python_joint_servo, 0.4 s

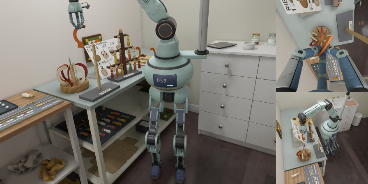R joints 87 28 72 4 78 -114, 26 -563 1168, -5 -3 -100, 90 44 -6, 1, tips 0 -10 147, 6 5 146, -6 5 146. Torso joints 288. Base. Camera 1241 202 1283, -87 -28 -40, -28 96 -7
arm.servo_j([1.526, 0.492, 1.253, 0.073, 1.368, -1.995])
arm.gripper.move(0.001)
arm.move_thumb(0.000, -0.010, 0.147)
arm.move_index(0.006, 0.005, 0.146)
arm.move_middle(-0.006, 0.005, 0.146)
torso.move(0.288)
base.move(0.000, 0.000, 0.000)

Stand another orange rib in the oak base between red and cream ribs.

arm.servo_j([1.385, 0.628, 1.101, 0.068, 1.356, -2.152])
arm.gripper.move(0.010)
arm.move_thumb(0.000, 0.007, 0.137)
arm.move_index(-0.013, -0.008, 0.131)
arm.move_middle(0.013, -0.008, 0.132)
